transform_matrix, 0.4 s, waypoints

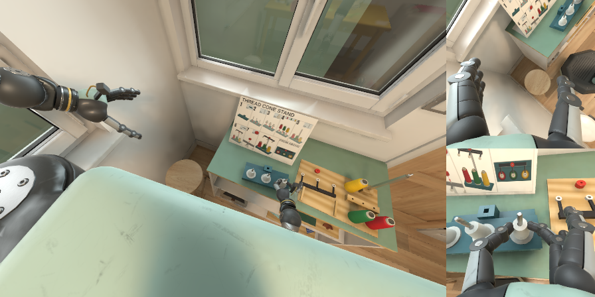R 448 -201 74, 84 1 -54, 0 -100 -2, 19, tips 0 -20 144, 23 78 145, 0 17 146, -23 78 145. L 353 423 463, 56 -36 -75, -80 -49 -36, 126, tips 0 76 145, 23 -74 147, 0 -74 147, -23 -74 147. Base. Camera 114 26 837, 48 16 -86, 32 -95 0
right matrix: 0.543 -0.003 0.840 0.448 -0.021 -1.000 0.010 -0.201 0.840 -0.023 -0.543 0.074; gripper: 0.019; thumb: 0.000 -0.020 0.144; index: 0.023 0.078 0.145; middle: 0.000 0.017 0.146; ring: -0.023 0.078 0.145
left matrix: 0.236 -0.797 0.556 0.353 -0.796 -0.486 -0.360 0.423 0.558 -0.357 -0.749 0.463; gripper: 0.126; thumb: 0.000 0.076 0.145; index: 0.023 -0.074 0.147; middle: 0.000 -0.074 0.147; ring: -0.023 -0.074 0.147
base: 0.000 0.000 0.000

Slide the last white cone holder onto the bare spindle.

right matrix: 0.548 -0.006 0.836 0.445 -0.020 -1.000 0.006 -0.204 0.836 -0.020 -0.548 0.078; gripper: 0.023; thumb: 0.000 -0.022 0.144; middle: 0.000 0.019 0.146
left matrix: 0.236 -0.797 0.556 0.353 -0.797 -0.486 -0.359 0.422 0.557 -0.358 -0.750 0.463
